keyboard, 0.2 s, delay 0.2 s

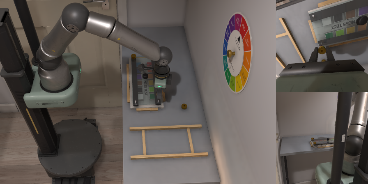R 97 1014 875, 0 100 0, 12 0 99, 26. Base. Camera 1103, 0 75 66, 100 0 0

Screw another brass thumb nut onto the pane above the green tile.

> a1 f4 x12
